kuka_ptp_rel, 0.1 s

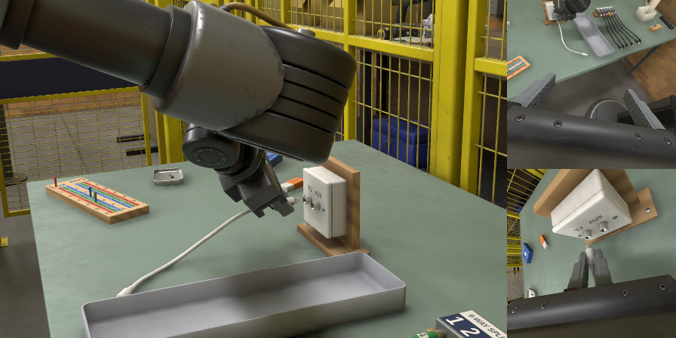R joints 51 52 -68 94 -31 -52 -27, 651 -405 73, 71 -19 -68, -65 -55 -52, 11. L joints 69 48 -48 141 -64 7 -82, 381 94 327, 5 -80 -60, -100 -6 0, 110. Torso joints 818. Camera -274 -720 419, 89 35 -28, 35 -94 -4

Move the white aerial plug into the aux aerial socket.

R: PTP_REL {A1 -0.15, A2 0.35, A3 -0.02, A4 0.31, A5 0.15, A6 0.06, A7 0.00}
R: GRIP(0.0)
